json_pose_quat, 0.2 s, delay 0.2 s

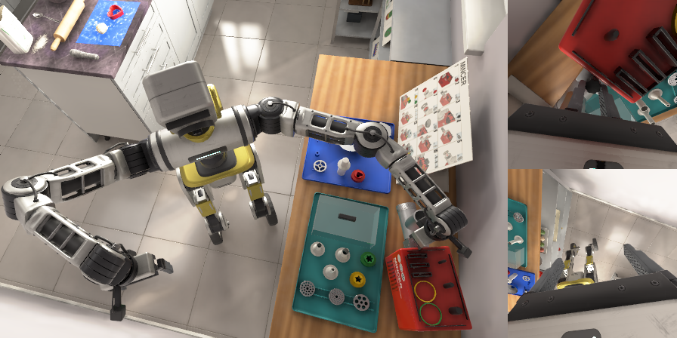R 404 -230 1259, 0 0 -100, 0 -100 0, 110. L 519 539 1020, 2 2 -100, 15 -99 -1, 26. Base. Camera 601 63 2076, -42 5 -90, 31 95 -9
{"right": {"position": [0.404, -0.230, 1.259], "rotation": [0.000, -1.000, 0.000, 0.000], "gripper": 0.110}, "left": {"position": [0.519, 0.539, 1.020], "rotation": [0.007, -0.997, -0.074, -0.010], "gripper": 0.026}, "base": [0.000, 0.000, 0.000]}

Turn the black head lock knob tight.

{"left": {"position": [0.520, 0.542, 1.020], "rotation": [0.002, -0.932, 0.362, -0.012], "gripper": 0.000}}
